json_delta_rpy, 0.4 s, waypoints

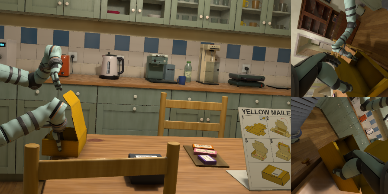R 564 -133 35, 19 2 -98, -9 100 0, 3, tips 15 33 104, 18 49 105, 4 48 104. L 520 85 250, 38 -16 -91, 1 98 -17, 64, tips 12 -1 105, 17 -77 105, 3 -77 105. Base. Camera 738 -1514 460, 11 98 -14, 99 -10 8

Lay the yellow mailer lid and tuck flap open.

{"right": {"position": {"x": 0.1, "y": -0.1, "z": -2.3}, "rotation": {"roll": 0.0, "pitch": 0.0, "yaw": -0.2}, "grip": 0.01, "thumb": {"thumb_x": 1.8, "thumb_y": 27.5, "thumb_z": -15.1}, "index": {"index_x": -1.5, "index_y": -19.7, "index_z": -9.5}, "middle": {"middle_x": 0.1, "middle_y": -8.3, "middle_z": -4.3}}, "left": {"position": {"x": 1.2, "y": -4.7, "z": 1.9}, "rotation": {"roll": -3.0, "pitch": -0.1, "yaw": 4.8}, "grip": 0.74, "thumb": {"thumb_x": 0.0, "thumb_y": -4.0, "thumb_z": 0.5}, "index": {"index_x": 0.0, "index_y": 4.0, "index_z": 0.5}, "middle": {"middle_x": 0.0, "middle_y": 2.0, "middle_z": 0.0}}, "base": {"forward": -0.3, "left": 0.4, "turn_left": 0.0}}
